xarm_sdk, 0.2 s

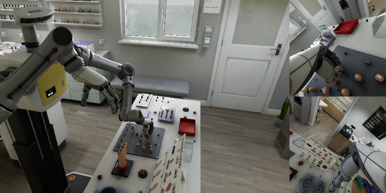R 514 -259 573, 0 0 -100, 100 0 0, 104, tips 9 -10 133, 25 112 135, 7 113 135, -11 113 131. L 577 264 30, 0 0 -100, -45 -89 0, 27, tips 15 -29 134, 25 -72 135, 6 -72 135, -11 -43 71. Base. Camera 811 -812 951, -20 85 -49, 97 24 1
right.set_servo_cartesian([514.4, -259.1, 572.7, -179.9, -0.1, 90.0])
right.set_gripper_position(850)
right.move_thumb(8.8, -10.0, 133.1)
right.move_index(24.9, 112.2, 134.9)
right.move_middle(6.5, 112.7, 135.3)
right.move_ring(-11.4, 113.1, 131.3)
left.set_servo_cartesian([576.6, 263.7, 30.0, 179.7, 0.1, -27.0])
left.set_gripper_position(222)
left.move_thumb(15.0, -29.0, 134.2)
left.move_index(25.2, -72.3, 135.2)
left.move_middle(6.5, -72.3, 135.0)
left.move_ring(-10.6, -43.3, 71.4)
base.move(0.0, 0.0, 0.0)

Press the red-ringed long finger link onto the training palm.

right.set_servo_cartesian([514.4, -259.3, 572.7, -179.9, -0.1, 90.0])
left.set_servo_cartesian([576.6, 263.9, 30.3, 179.8, 0.0, -27.0])
left.set_gripper_position(225)
left.move_thumb(15.3, -28.7, 134.3)
left.move_index(25.2, -72.5, 135.3)
left.move_middle(6.5, -72.3, 134.8)
left.move_ring(-10.7, -44.0, 70.8)
base.move(-0.1, -0.1, 0.0)
